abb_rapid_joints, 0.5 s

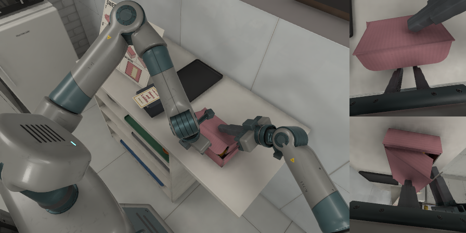R joints 87 48 -81 110 -63 53 -35, 570 -56 125, 0 77 -64, -100 0 0, 0. L joints 118 9 -111 126 -95 69 -63, 482 -25 54, 34 0 -94, 0 -100 0, 30. Torso joints 562. Camera 128 -266 819, 41 43 -80, 72 -69 0
T_ROB_R: MoveAbsJ [87.4,47.8,-80.6,110.4,-63.1,53.4,-34.6], vmax, fine, tool0;
T_ROB_R: g_MoveTo 0.0;
T_ROB_L: MoveAbsJ [118.3,8.6,-110.6,125.6,-94.6,69.4,-63.4], vmax, fine, tool0;
T_ROB_L: g_MoveTo 30.1;
Set_torso [561.5];

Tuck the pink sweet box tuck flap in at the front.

T_ROB_R: MoveAbsJ [87.3,47.7,-80.8,110.2,-63.2,53.7,-34.9], vmax, fine, tool0;
T_ROB_L: MoveAbsJ [122.3,10.7,-107.0,122.9,-87.5,71.1,-69.7], vmax, fine, tool0;
